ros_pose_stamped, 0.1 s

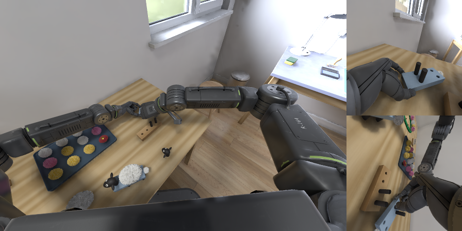R 461 80 93, 53 15 -84, -27 96 0, 12, tips 12 22 105, 13 56 106, 6 36 62, -8 33 55, -18 33 50. L 547 145 23, -1 -73 -69, -100 1 0, 26, tips 16 -12 104, 14 -64 105, 5 -37 53, -9 -36 47, -18 -35 43. Base. Camera 128 -5 517, 61 -5 -79, -8 -100 0
right_pose: {position: {x: 0.4615, y: 0.0799, z: 0.0927}, orientation: {x: -0.132, y: 0.949, z: 0.041, w: 0.282}}
right_gripper: {position: 0.0118}
right_thumb: {thumb_x: 0.0121, thumb_y: 0.0215, thumb_z: 0.1049}
right_index: {index_x: 0.0131, index_y: 0.0557, index_z: 0.1057}
right_middle: {middle_x: 0.0056, middle_y: 0.0363, middle_z: 0.0619}
right_ring: {ring_x: -0.0084, ring_y: 0.0333, ring_z: 0.0551}
right_little: {little_x: -0.0180, little_y: 0.0331, little_z: 0.0504}
left_pose: {position: {x: 0.5474, y: 0.1454, z: 0.0231}, orientation: {x: 0.646, y: -0.652, z: 0.279, w: 0.281}}
left_gripper: {position: 0.0258}
left_thumb: {thumb_x: 0.0157, thumb_y: -0.0124, thumb_z: 0.1044}
left_index: {index_x: 0.0142, index_y: -0.0642, index_z: 0.1052}
left_middle: {middle_x: 0.0051, middle_y: -0.0374, middle_z: 0.0529}
left_ring: {ring_x: -0.0088, ring_y: -0.0358, ring_z: 0.0469}
left_little: {little_x: -0.0182, little_y: -0.0346, little_z: 0.0428}
base: {forward: 0.0000, left: 0.0000, turn_left: 0.000}

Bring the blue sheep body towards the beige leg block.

right_pose: {position: {x: 0.4402, y: 0.0761, z: 0.0860}, orientation: {x: -0.116, y: 0.952, z: 0.036, w: 0.282}}
right_gripper: {position: 0.0120}
right_thumb: {thumb_x: 0.0122, thumb_y: 0.0216, thumb_z: 0.1049}
right_index: {index_x: 0.0129, index_y: 0.0563, index_z: 0.1057}
right_little: {little_x: -0.0179, little_y: 0.0332, little_z: 0.0504}
left_pose: {position: {x: 0.5462, y: 0.1423, z: 0.0294}, orientation: {x: 0.657, y: -0.665, z: 0.253, w: 0.251}}
left_gripper: {position: 0.0104}
left_thumb: {thumb_x: 0.0168, thumb_y: -0.0500, thumb_z: 0.0912}
left_index: {index_x: 0.0179, index_y: -0.0271, index_z: 0.0903}
left_middle: {middle_x: 0.0051, middle_y: -0.0374, middle_z: 0.0528}
left_ring: {ring_x: -0.0090, ring_y: -0.0360, ring_z: 0.0466}
left_little: {little_x: -0.0178, little_y: -0.0346, little_z: 0.0427}
base: {forward: 0.0000, left: 0.0001, turn_left: 0.000}
